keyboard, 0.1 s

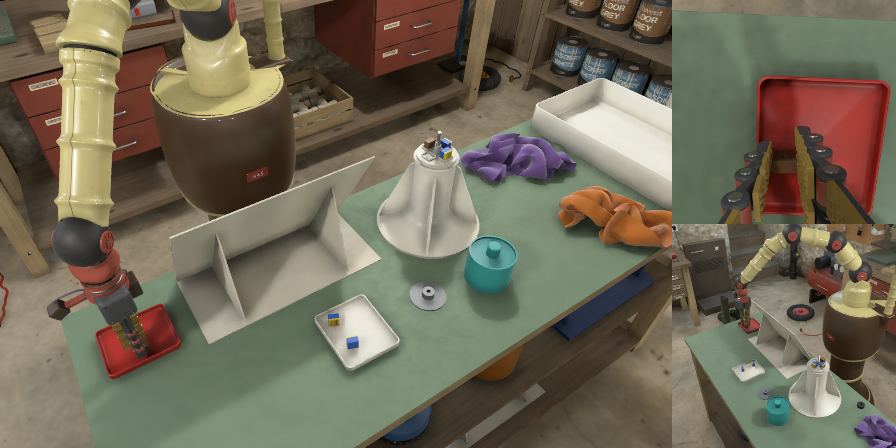R -395 815 545, 0 100 0, -60 0 80, 21. Camera 1637, -1 68 73, 100 2 0

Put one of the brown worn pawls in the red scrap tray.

> f1 z14
